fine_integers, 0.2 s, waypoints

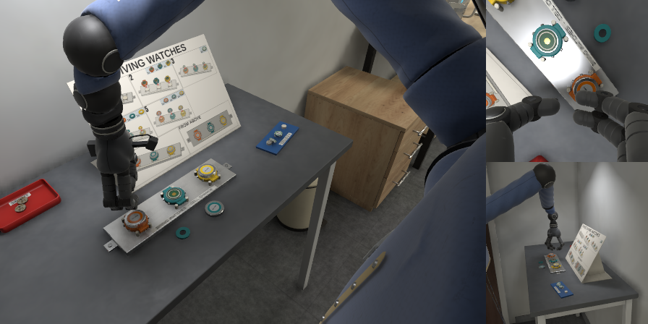R 661 62 954, 1 0 -100, -73 68 -1, 19, tips 0 -21 159, 15 20 160, -15 19 160. Base. Camera 109 281 1511, 51 -56 -65, -74 -68 0
66100,6157,95401,-12548,28703,-31,1884,0,-2145,15863,1517,2028,15965,-1517,1950,15999,0,0,0

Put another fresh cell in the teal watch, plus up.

65532,370,95391,-13579,28323,-44,1906,0,-2138,15865,1517,2038,15957,-1517,1960,15992,9,11,1
